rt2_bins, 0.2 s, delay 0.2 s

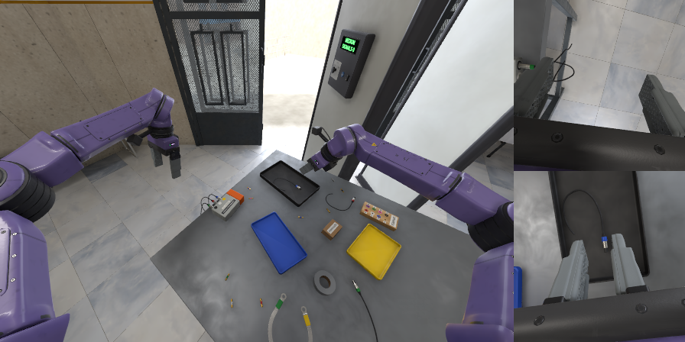R 620 -193 137, 37 33 -87, 67 -74 0, 28. L 566 313 186, -21 15 -97, 57 82 0, 92. Base. Head 0 44. Camera 132 0 593, 72 0 -69, 0 -100 0

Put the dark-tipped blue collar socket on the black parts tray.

0 128 128 128 128 128 128 180 128 128 128 128 128 128 6 128 128 128 128 128
